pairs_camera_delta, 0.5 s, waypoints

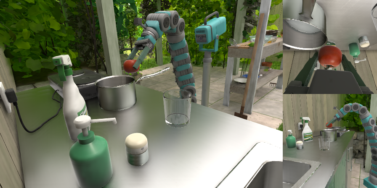R -42 -111 659, -48 84 -24, 61 13 -78, 62. Camera 1222, -8 -93 -36

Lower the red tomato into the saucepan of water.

position x=-93 y=+19 z=+44 rotation rx=+2.5 ry=+11.1 rz=+2.3 grip=-2
